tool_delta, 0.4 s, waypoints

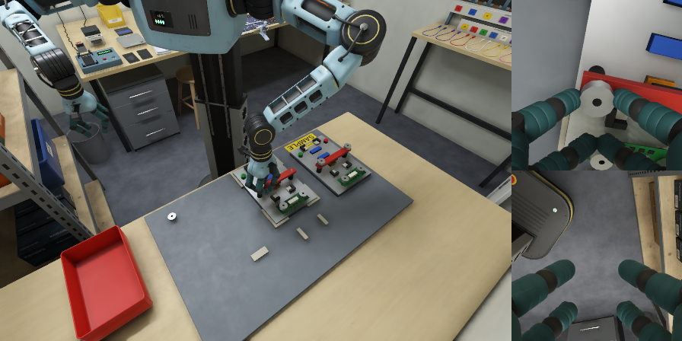R -525 524 656, -3 100 9, -93 0 -37, 31, tips 19 -23 131, 19 24 131, -19 24 131, -19 -23 131. L 21 628 488, 7 100 -6, 68 0 73, 20, tips 19 18 131, 19 -18 132, -19 -7 127, -19 8 127. Base. Camera 716, -1 75 66, 100 1 0

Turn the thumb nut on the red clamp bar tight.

R500500500500500500501t500499500i500500500m500500500r500501500 L502509499495500442510t500505499i500495499m500494500r500506501 B500500500
